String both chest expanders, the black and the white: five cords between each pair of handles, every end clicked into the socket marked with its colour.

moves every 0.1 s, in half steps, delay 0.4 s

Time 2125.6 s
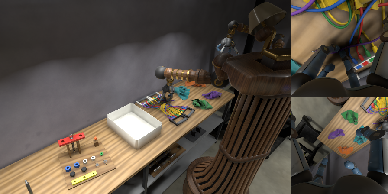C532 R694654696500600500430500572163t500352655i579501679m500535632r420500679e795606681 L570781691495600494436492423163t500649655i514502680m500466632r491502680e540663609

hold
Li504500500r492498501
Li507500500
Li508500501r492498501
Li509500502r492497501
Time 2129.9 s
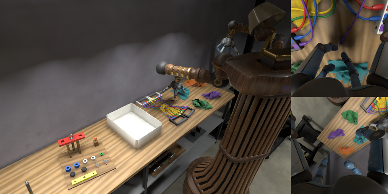C532 R694654696500600500430500572163t500352655i579501679m500535632r420500679e795606681 L592770694500600500401500510163t500649655i520500679m500466632r480500679e542655613

L481530495500466500500e504524499
L488528498500480502500
L496524499500492502500
L502518498
L502510498502500500500
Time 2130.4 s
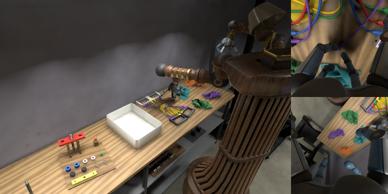C532 R694654696500600500430500572163t500352655i579501679m500535632r420500679e795606681 L587776693500600500401500485163t500649655i520500679m500466632r480500679e541659611

hold
Li501499500
hold
Li502499501
Lr500500501
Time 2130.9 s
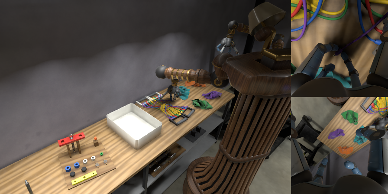C532 R694654696500600500430500572163t500352655i579501679m500535632r420500679e795606681 L585782693500600500403500475163t500649655i519500679m500466632r480500679e542663611

Li502499502r499500501
hold
Lr498500501
hold
Li503499502r497500501
Li492499499r508500499
Li487500495r513500494
Li488500495
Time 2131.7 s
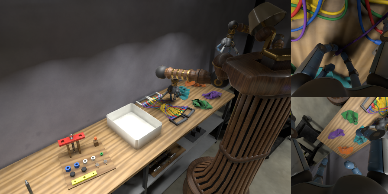C532 R694654696500600500430500572163t500352655i579501679m500535632r420500679e795606681 L585782693500600500403500475163t500649655i519500679m500466632r480500679e541663611

Li492500496r509500495
Li493500496r508500496
hold
hold
Li494500497
hold
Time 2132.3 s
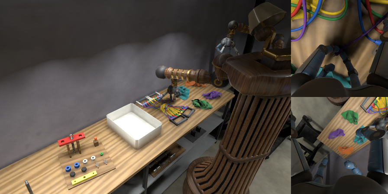C532 R694654696500600500430500572163t500352655i579501679m500535632r420500679e795606681 L585782693500600500403500475163t500649655i514500678m500466632r485500678e542663611

hold
L502492498
L502484498
L502478498i492500496
L502480498i491500496
L500486498i490500495
Li489500495
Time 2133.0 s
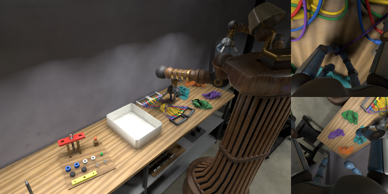C532 R694654696500600500430500572163t500352655i579501679m500535632r420500679e795606681 L585781693500600500403500475163t500649655i515500678m500466632r486500678e541663611

hold
hold
hold
hold
hold
L498496498500490500500
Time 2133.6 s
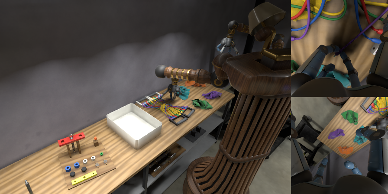C532 R694654696500600500430500572163t500352655i579501679m500535632r420500679e795606681 L585778693500600501403500475163t500649655i514500679m500466632r485500678e540661610

L496492499500480500500e503498504
L493490497500474500500e500494502
L490488498500470500500
L488488498500468500500
L486488500500468500500
L484490502498468500500
L481492507500466500500
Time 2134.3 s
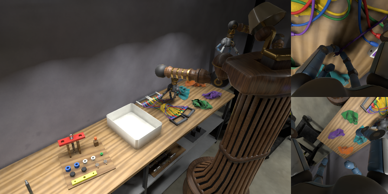C532 R694654696500600500430500572163t500352655i579501679m500535632r420500679e795606681 L584777693500600500407500462163t500649655i513500679m500466632r485500678e540660610

L477492509500466500500e502504502
L475492510500468500500e503500504
L473492512500468500500e502502502
L473494510500468500500e502504502
L473492510502468502500
